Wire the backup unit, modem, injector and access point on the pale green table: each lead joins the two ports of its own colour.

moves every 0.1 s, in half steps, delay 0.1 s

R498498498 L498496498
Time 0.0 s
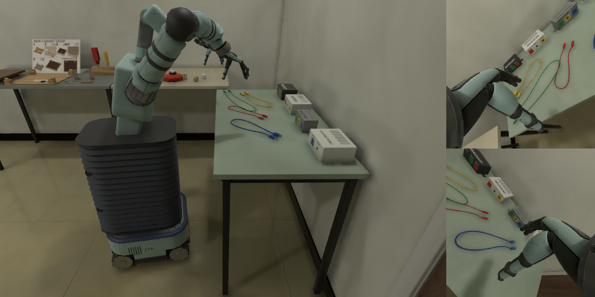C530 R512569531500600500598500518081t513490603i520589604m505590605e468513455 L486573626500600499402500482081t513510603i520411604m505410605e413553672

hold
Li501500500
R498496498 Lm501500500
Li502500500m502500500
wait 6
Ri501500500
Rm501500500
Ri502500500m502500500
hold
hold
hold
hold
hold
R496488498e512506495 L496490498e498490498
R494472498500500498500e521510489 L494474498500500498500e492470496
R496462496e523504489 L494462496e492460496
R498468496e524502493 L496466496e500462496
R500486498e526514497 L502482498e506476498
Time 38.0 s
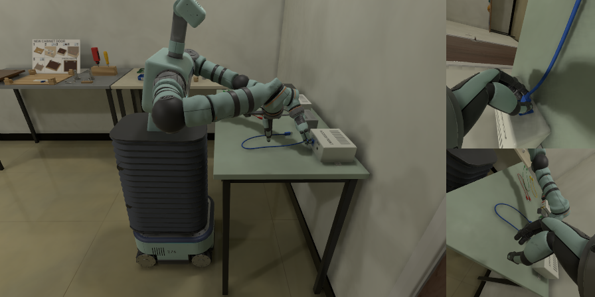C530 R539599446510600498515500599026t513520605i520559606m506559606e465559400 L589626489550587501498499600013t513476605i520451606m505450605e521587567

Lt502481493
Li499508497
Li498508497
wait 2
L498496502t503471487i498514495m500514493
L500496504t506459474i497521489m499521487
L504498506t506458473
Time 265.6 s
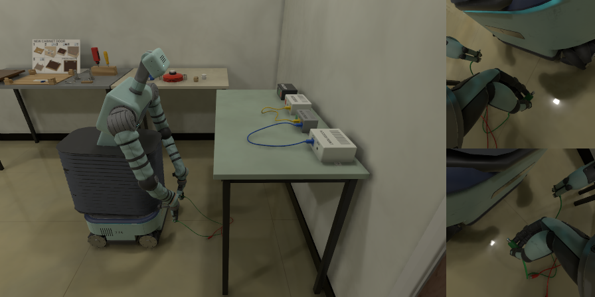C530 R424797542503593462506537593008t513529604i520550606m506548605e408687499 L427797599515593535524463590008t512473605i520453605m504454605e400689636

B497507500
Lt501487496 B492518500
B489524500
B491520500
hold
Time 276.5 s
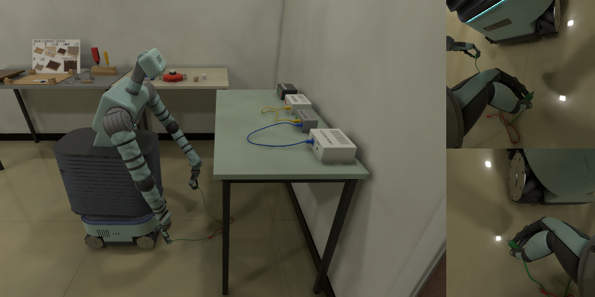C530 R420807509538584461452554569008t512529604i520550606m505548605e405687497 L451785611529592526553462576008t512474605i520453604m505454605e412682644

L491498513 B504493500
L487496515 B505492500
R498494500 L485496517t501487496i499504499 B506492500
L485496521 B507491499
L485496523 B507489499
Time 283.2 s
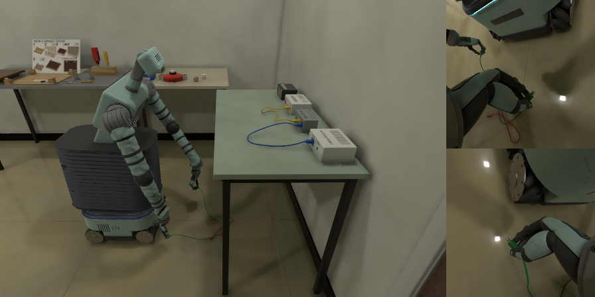C530 R415807519538584461452554569008t512529604i520550606m505548605e400687507 L452785610529592526553462576008t513474605i520453605m505454605e413682643

hold
hold
R498492506500504500500 L494496500
R499490514502508502500 L486496501500498500500
R497484526504512502500 L478496501500496500500
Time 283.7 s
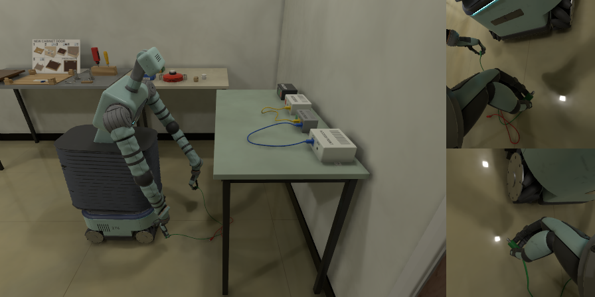C530 R415807521536584460453553571008t512529604i520550606m505548605e400687507 L451785610529592526553462576008t513474605i520453605m505454605e413683644

R498480538504518504500 L472498502500496500500
R498478544504522504500 L466500502500494502500
R501476548506524504500 L462498502498494502500
R501476550508526504500 L458500502498494502500
R499476552508526504500 L458500502500492502500
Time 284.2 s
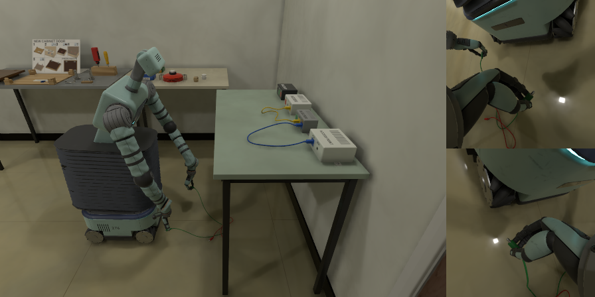C530 R415803532525587459466548581008t512529604i520550606m505548605e401687505 L442785611526593527550463579008t513474605i520453605m505454605e407684649

R499476550508524504500 L458500502500492502500
R499476548508524502500 L456500502498494502500
R499478548508526502500 L456500502498494502500
R501478550508526502500 L456500502500492502500
R499478550508524502500 L458500502500492502500
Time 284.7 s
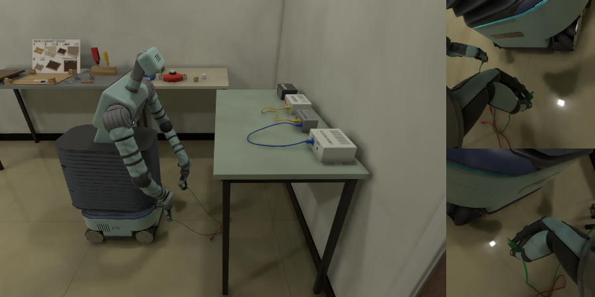C530 R415797546513591461487541590008t512529604i520550606m505548605e399687504 L430786611522593528545465582008t513474605i520453605m505454605e399686654

R499478548506524502500 L462500502500494500500
R501480546508524502500 L466500502500494500500
R498482540508522502500 L468498502498496502500
R498486528504514500500 L476498499498496502500
R499490518502508498500 L486498501
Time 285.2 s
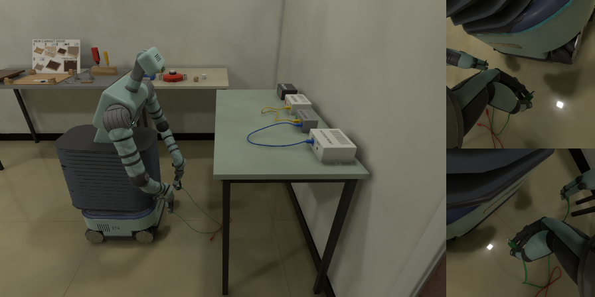C530 R414793558503594465506535594008t512529604i520550606m505548605e395689507 L421787612520594528541466585008t513474605i520453605m505454605e392686658

L492498500
hold
hold
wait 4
R500498500
hold
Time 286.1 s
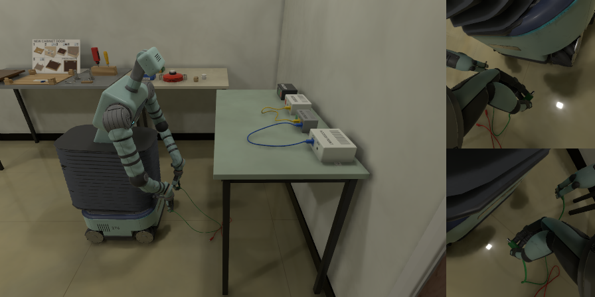C530 R414792560503594465508534594008t512529604i520550606m505548605e393689508 L419787612519594528540466585008t513474605i520453605m505454605e391687658

hold
B499501500
B491504500
Lt499487497 B478511500
R498494500500500500500 B468516499
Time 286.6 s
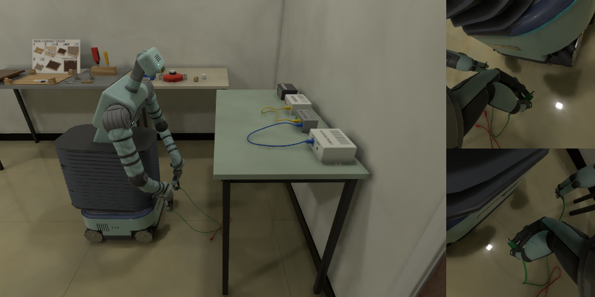C530 R412793561502594466508534594008t512529604i520550606m505548605e392689509 L417788613519594529540466585008t513474605i520453605m505454605e389687659

B466517499
B474513500
B488506500
hold
hold
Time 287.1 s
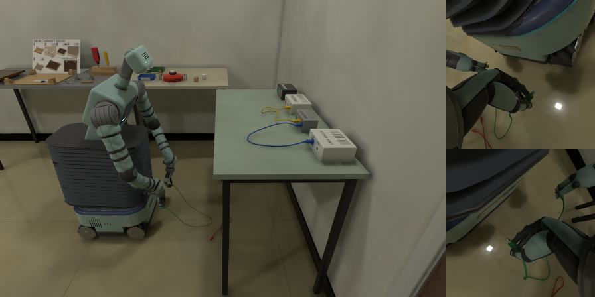C530 R399792567502594465508534594008t512529604i520550606m505548605e378689516 L404787620519594528540466585008t512474606i520453605m505454605e376687666

hold
hold
hold
hold
R500500498 L500500498
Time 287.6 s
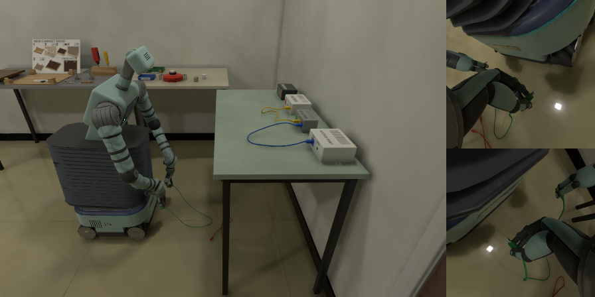C530 R399792567502594465508534594008t512529604i520550606m505548605e379689516 L404787619519594528540466585008t512474606i520453605m505454605e376687666

R500502496 L498504498
R502504496498498500500 L496512496502498500500
R502508494 L496518494504498498500
R502512494496498500500 L496524492506498498500
R502514494496498500500 L495526490504496500500
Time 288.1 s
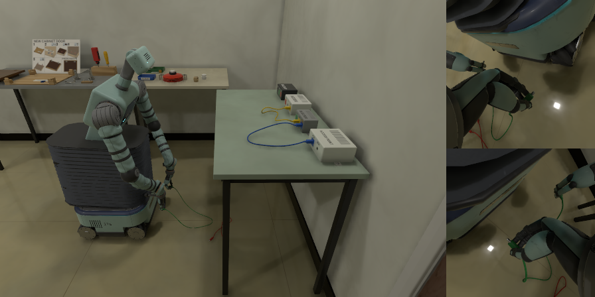C530 R400795566502593464507535593008t512529604i520550606m505548605e380689517 L403791619520593530539464585008t512474606i520453605m505454605e376687663

R503516490496498502500 L493526490504496500500t501487496i499503499
R503518490496498502500 L494528492506498498500
R503516490496498500500 L494528492506498498500
R501514490496498500500 L493528490504496500500
R502512492 L494526492504496500500
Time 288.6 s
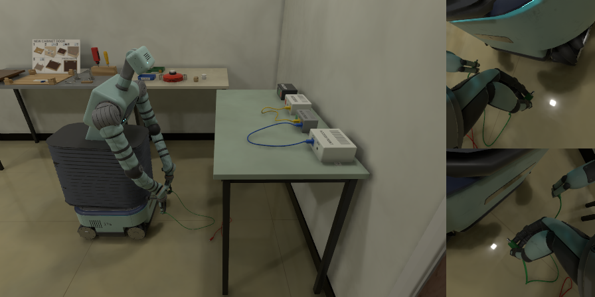C530 R401800563502592461505539592008t512529604i520550606m505548605e382689524 L402800616519592535536460584008t513473605i519452605m505454605e378689651

R502508494498498500500 L496520494504498498500
R502504496498498500500 L496512494
R502500496 L498504496502500500500
R500498498
hold
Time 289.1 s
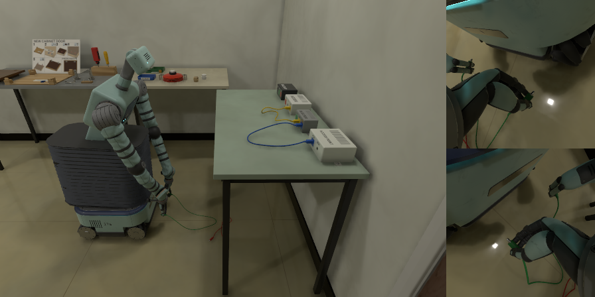C530 R401803562502591460504540591008t512529604i520550606m505548605e383688532 L401805615519591538535458584008t513473605i519452605m505454605e382689637

hold
R498494500
hold
hold
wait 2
B504500500
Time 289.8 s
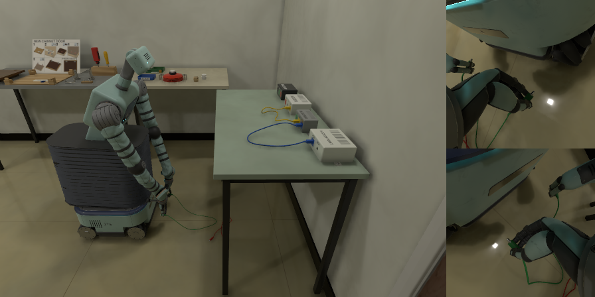C530 R401803562502591459504540591008t512529604i520550606m505548605e383688532 L401805615519591538535458584008t513473605i519452605m505454605e382689636

B516500500
B529500500
B535500500
Lt499487496i500504499 B530500500
B516500500
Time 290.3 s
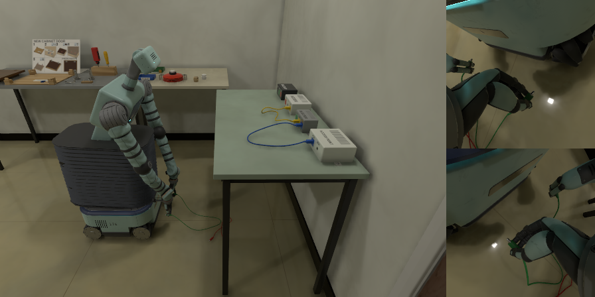C530 R412803562502591459504540591008t512529604i520550606m505548605e394688532 L412805615519591538535458584008t513473605i519452605m505454605e393689636

hold
hold
L498492502
hold
hold
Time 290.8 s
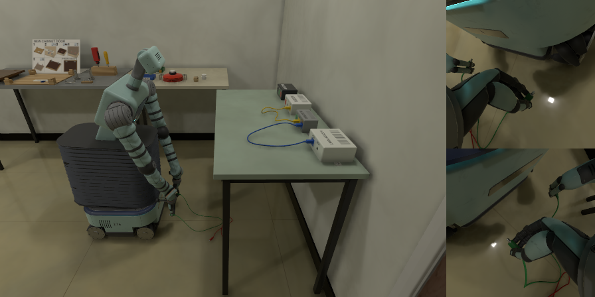C530 R416803562502591460504540591008t512529604i520550606m505548605e398688532 L416805615519591538535458584008t513473605i520453605m505454605e397689637

hold
hold
R498492504500504500500 L500494500500502498500
R499492510500508498500 L504492502502506496500
R497488520500516498500 L508490502504514492500
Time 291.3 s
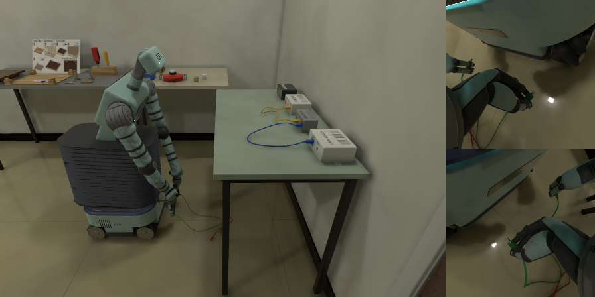C530 R416803562501591459505540591008t512529604i520550606m505548605e398688532 L416805615520590538535458584008t513473605i520453605m505454605e396689637

R496486528500522498500 L512490501503520490500
R494484530500524496500 L512490503503520488500
R496484530500524496500 L512490503503520488500
R499488524498518498500 L510492503501516490500
R497492514500512498500 L506494502502510494500
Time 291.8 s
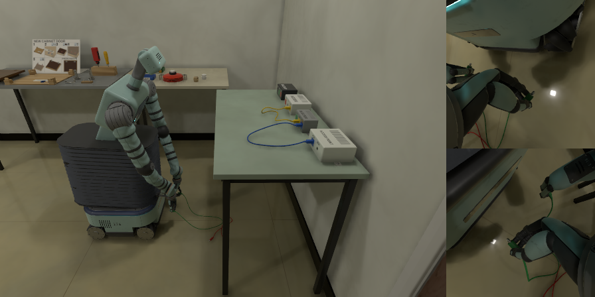C530 R415800569496591459523540588008t512529604i520550606m505548605e395689532 L420803616534587536544451575008t513473605i520453605m505454605e396689642

R498494506500506498500
hold
hold
hold
B501504500
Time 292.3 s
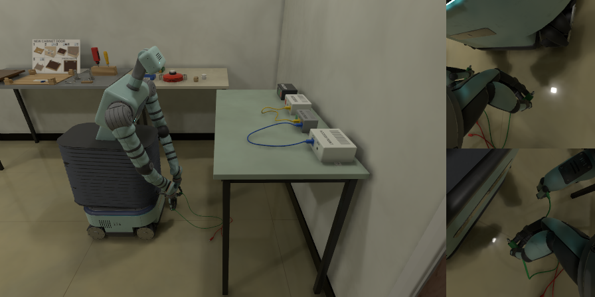C530 R415800571494591459529541587008t512529604i520550606m505548605e394689533 L421803616538586535546450573008t513473605i520453605m505454605e395689642

B505516500
B510529500
B512535500
L500498502498500500500 B510531500
B506517500
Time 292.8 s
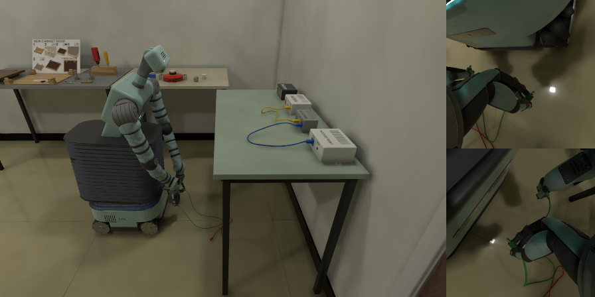C530 R419800584494591459528541587008t512529604i520550606m505548605e398689544 L425803628538586534546450573008t513473605i520453605m505454605e399689653

L498492498 B506502500
B511492500
B515490500
B511493500
Rt502511496
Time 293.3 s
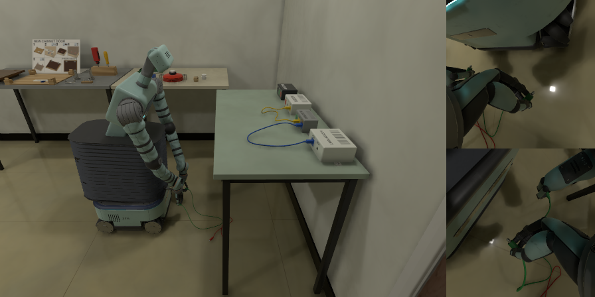C530 R425800583494591459528541587008t512529604i520550606m505548605e403689546 L431803628538586535546450573008t513473605i520453605m505454605e405689655

hold
hold
hold
hold
hold
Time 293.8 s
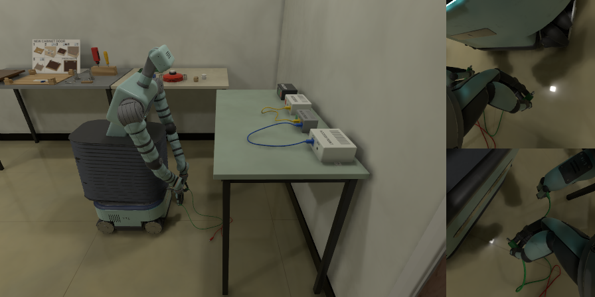C530 R425800583494591459529541587008t513529604i520550606m505548605e404689545 L431803628538586534546450573008t513473605i520453605m505454605e405689654

hold
R500488500500502500500 L502486498
R502476498502504500500 L508474496498500502500
R506460496502506500500 L518456491496502504500
R508446496504508498500 L525440489496502504500
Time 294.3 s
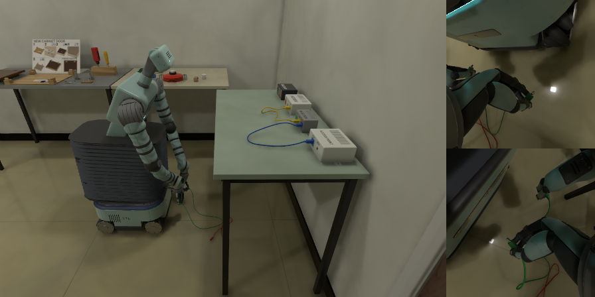C530 R425796583493591460530540586008t513529604i520550606m505548605e403689541 L432800627537587533547451574008t513473605i520453605m505454605e405689658

R510436495504510498500 L529428488496502504500
R510430495504512498500 L531424484494504506500
R512426495504512498500 L531422484494504506500
R512426495506512498500t500511497 L531422484494502506500
R512426495506512500500 L533424484494502506500
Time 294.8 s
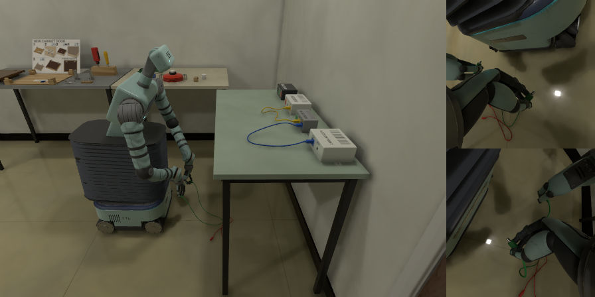C530 R429778582491593465540536584008t513529604i520550606m505548605e396690524 L441780623534590528552457574008t512473605i520453605m505454605e407687672

R512426493504514500500 L533424484494504508500t501487496m500507497
R512426495504514498500e488494471 L533422482494504508500
R512426495504512498500 L533422484494502506500
R512426495504512498500 L533422484494502506500
R510426495504512498500 L533422482496504508500
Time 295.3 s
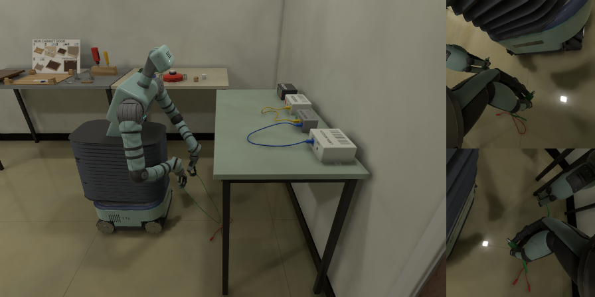C530 R432758581489595470550531581008t513529605i520550606m505548605e391688515 L450760618528593523556465575008t513473605i520453605m506454605e415682678

R510426497504512498500 L533424484496504508500
R510428497504512498500 L533426484494504506500
R510434495504512498500 L529430484494504506500
R508442496502510498500 L527436486496502506500
R508458498502508498500 L520452491498502506500
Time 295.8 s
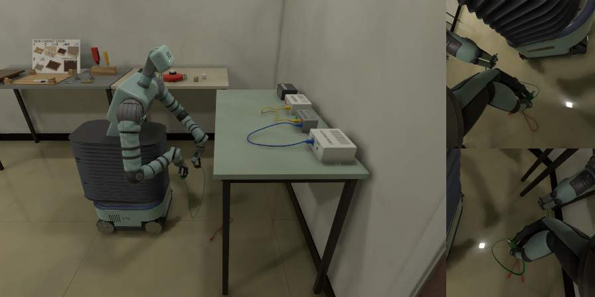C530 R435739580488596476560527576008t513529605i520550606m505548605e387688512 L458740613523596517561472574008t513473605i520453605m506454605e425676680

R504474500 L512470495
R500486500500502500500 L506484498
hold
hold
hold
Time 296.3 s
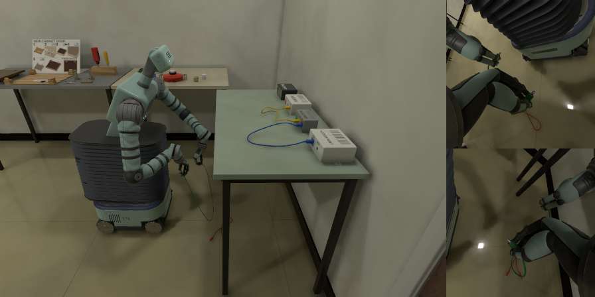C530 R436735580487596477562526574008t513529605i520550606m505548605e385688512 L461735612521596517562474574008t513473605i520453605m506454605e430674680

hold
L498498500
L498500498
R500496500
hold
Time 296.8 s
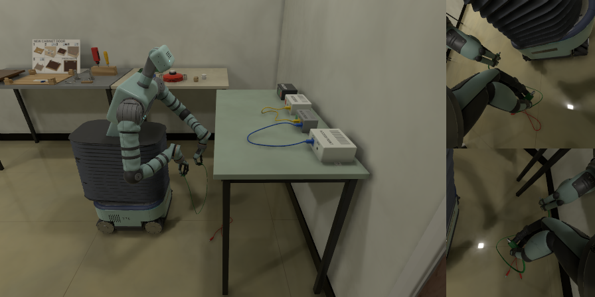C530 R436735580487596477562526574008t513529605i520550606m505548605e386688512 L461735612521596517562474574008t513473605i520453605m506454605e430674680

hold
hold
hold
B502498493
Lm498508496 B505495478
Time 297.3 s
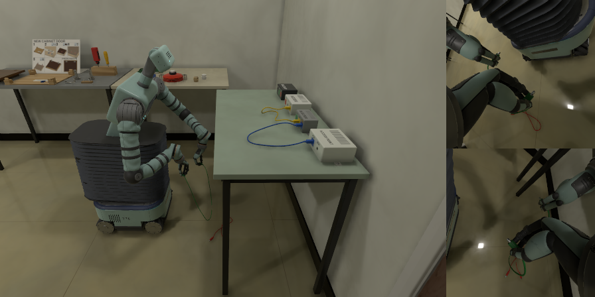C530 R436735579487596477562526574008t513529605i520550606m505548605e386688512 L461735612521596517562474574008t513473605i520453605m506454605e430674680

B508492463
L500496498500500500500 B510489450
B512486440
L498496500 B513485433
B514484432
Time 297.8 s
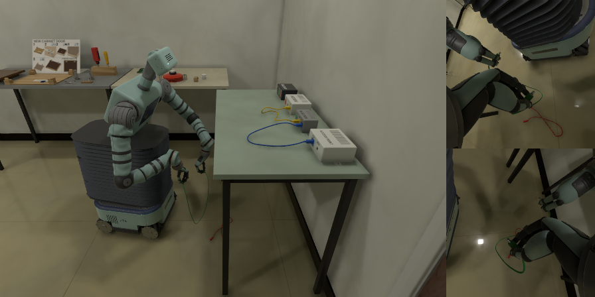C530 R437735558483596479574526562008t513529605i520550606m505548605e377688502 L467735585523596512574474562008t513473605i520452605m504454605e446674661

B513485434
B512487440
B510489451
B508492465
B504495480
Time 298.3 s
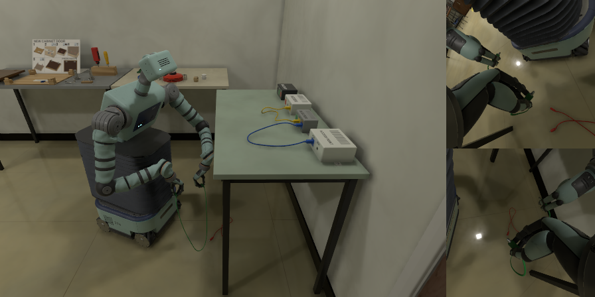C530 R432735531479596484586526544008t513529605i520550606m505548605e360688489 L468735551526596507586474543008t513473605i520452605m504454605e465674627

hold
hold
hold
hold
hold
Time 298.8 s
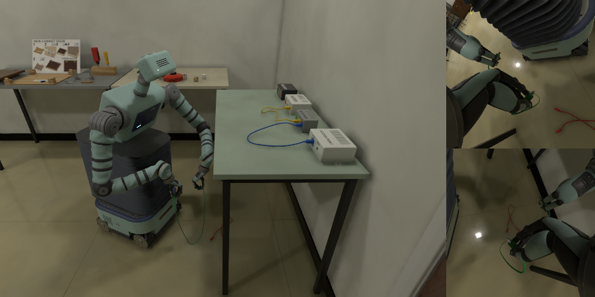C530 R431735528479596484587526542008t513529605i520550606m505548605e357688488 L467735548526596507587474542008t513473605i520452605m504454605e467674622

hold
hold
hold
hold
hold
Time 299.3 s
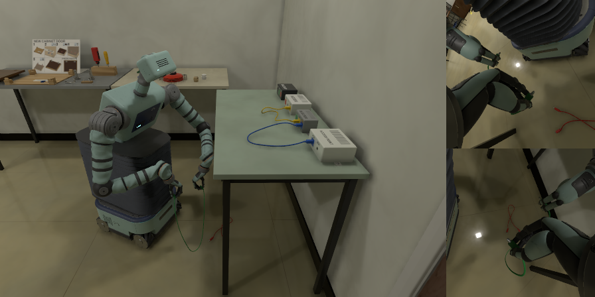C530 R431735528479596484587526542008t513529605i520550606m505548605e358688488 L467735547526596507587474542008t513473605i520452605m504454605e467674622

Lt499487496i499505498
hold
hold
hold
hold
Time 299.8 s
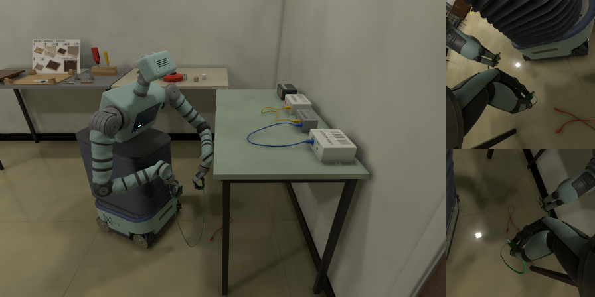C530 R431735528479596484587526542008t513529605i520550606m505548605e358688488 L467735548526596507587474542007t512473605i520453605m504454605e467674622

hold
hold
hold
hold
hold
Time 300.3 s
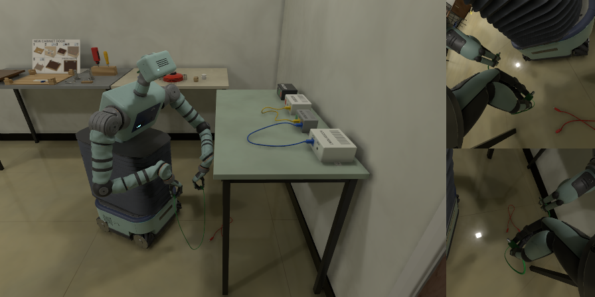C530 R431735528479596484587526542008t513529605i520550606m505548605e358688488 L467735548526596507587474542007t512473605i520453605m504454605e467674622

hold
hold
hold
hold
hold
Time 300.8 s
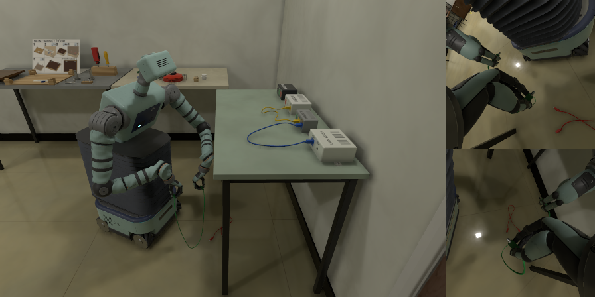C530 R431735528479596484587526542008t513529605i520550606m505548605e358688488 L467735547526596507587474542007t512473605i520453605m504454605e467674622

hold
hold
hold
hold
hold
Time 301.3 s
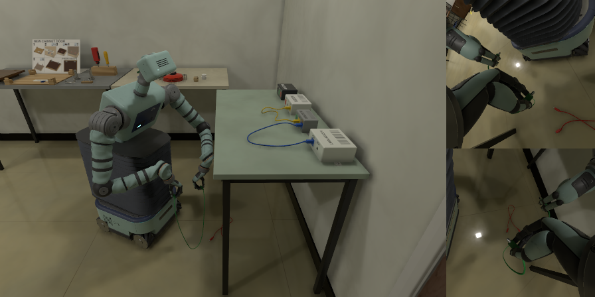C530 R431735528479596484587526542008t513529605i520550606m505548605e358688488 L467735547526596507587474542007t512473605i520453605m504454605e467674622

hold
hold
hold
hold
hold
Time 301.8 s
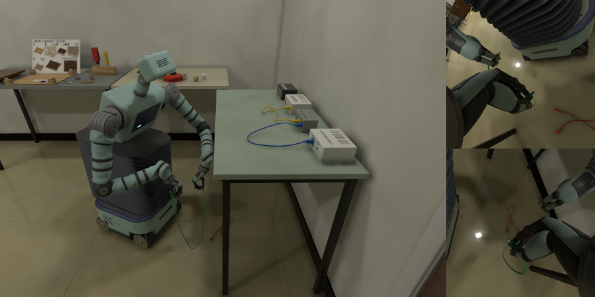C530 R431735528479596484587526542008t513529605i520550606m505548605e358688488 L467735547526596507587474542007t512473605i520453605m504454605e467674622

hold
hold
hold
hold
hold
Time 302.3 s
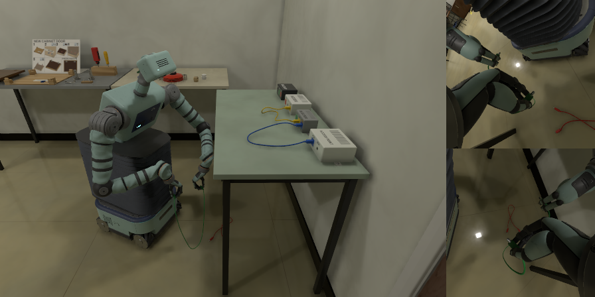C530 R431735528479596484587526542008t513529605i520550606m505548605e358688488 L467735547526596507587474542007t512473605i520453605m504454605e467674622

hold
B499499501
B495496508
B488489522
B479481537
B472474551
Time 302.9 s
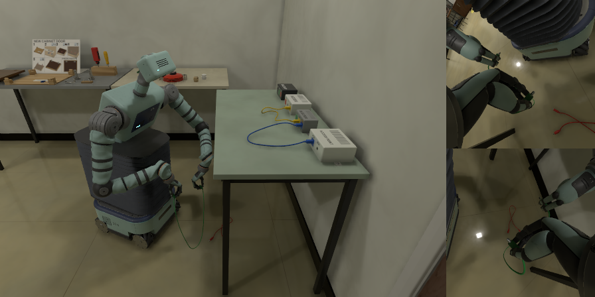C530 R430735530479596483586526544008t513529605i520550606m505548605e357688487 L465735550525597507586474544007t512473605i520453605m504454605e463674625

B467469561
B463466567
B462465568
B464466566
B467469561
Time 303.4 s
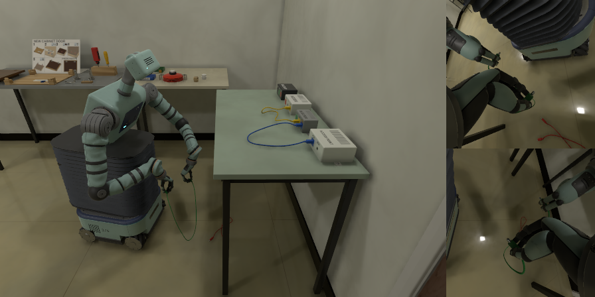C530 R416735539484596479573526563008t513529605i520550606m505548605e355688480 L445735567523596513573474563007t512473605i520453605m504454605e426674639

B472474552
B478480539
B486488524
hold
hold
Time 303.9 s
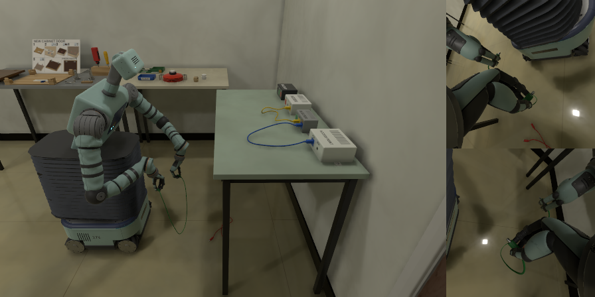C530 R404735543488596477561526575008t513529605i520550606m505548605e355688475 L428735576521596517561474575007t512473605i520453605m504454605e397674643

hold
Rt500512496m499495498
hold
hold
hold
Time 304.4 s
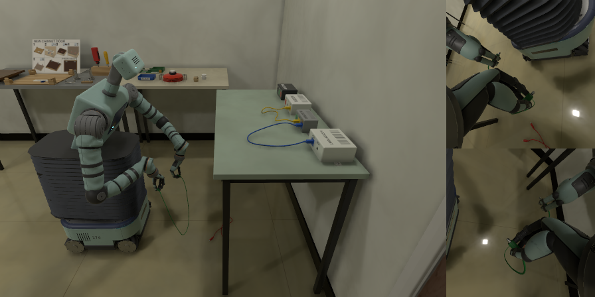C530 R404735543488596477561526575008t512529604i520550606m505549606e355688475 L429735576521596517561474575007t512473605i520453605m504454605e397674643

hold
hold
hold
R506496502500496500500 L506496498498494500500
R518498501502492498500 L516498497498486502500
